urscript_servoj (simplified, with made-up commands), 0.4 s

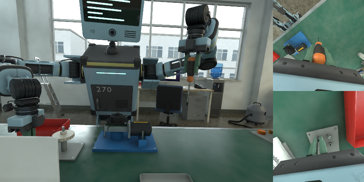R joints 122 47 -104 103 -91 78 -33, 511 -245 35, 0 0 -100, -100 2 -1, 8. L joints 150 64 -87 103 113 -115 -1, 430 362 329, -1 -1 -100, 72 69 -1, 29. Torso joints 374. Base. Camera 995 108 318, -99 5 -15, 5 100 4
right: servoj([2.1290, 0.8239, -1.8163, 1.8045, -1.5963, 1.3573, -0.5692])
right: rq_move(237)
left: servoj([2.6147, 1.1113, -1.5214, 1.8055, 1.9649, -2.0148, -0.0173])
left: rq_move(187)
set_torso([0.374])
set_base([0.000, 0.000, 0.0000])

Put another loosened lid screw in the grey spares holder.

right: servoj([2.1216, 0.8226, -1.8185, 1.8025, -1.6034, 1.3502, -0.5684])
right: rq_move(255)
left: rq_move(254)
set_base([0.000, 0.000, 0.0001])
